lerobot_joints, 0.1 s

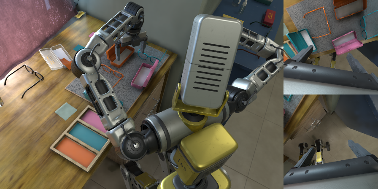R joints 146 78 -126 122 -71 101 -138, 325 -334 148, 0 0 -100, 0 -100 0, 110. L joints 119 11 -96 75 -63 97 -116, 452 12 216, 0 0 -100, 0 -100 0, 110. Torso joints 236. Base. Camera -247 431 961, 50 -37 -78, -49 -87 10
{"right_j1.pos": 146.3, "right_j2.pos": 77.8, "right_j3.pos": -126.4, "right_j4.pos": 122.0, "right_j5.pos": -70.9, "right_j6.pos": 100.6, "right_j7.pos": -137.7, "right_grip.pos": 100, "left_j1.pos": 118.9, "left_j2.pos": 11.0, "left_j3.pos": -96.2, "left_j4.pos": 74.6, "left_j5.pos": -62.5, "left_j6.pos": 97.0, "left_j7.pos": -116.2, "left_grip.pos": 100, "t1.pos": 235.6, "forward.pos": 0.0, "left.pos": 0.0, "turn_left.pos": 0.0}

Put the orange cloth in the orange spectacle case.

{"right_j1.pos": 146.3, "right_j2.pos": 77.7, "right_j3.pos": -126.3, "right_j4.pos": 122.0, "right_j5.pos": -70.9, "right_j6.pos": 100.6, "right_j7.pos": -137.6, "right_grip.pos": 100, "left_j1.pos": 118.9, "left_j2.pos": 11.2, "left_j3.pos": -96.2, "left_j4.pos": 74.7, "left_j5.pos": -62.5, "left_j6.pos": 97.1, "left_j7.pos": -116.3, "left_grip.pos": 100, "t1.pos": 235.6, "forward.pos": 3.5, "left.pos": 0.4, "turn_left.pos": 5.6}
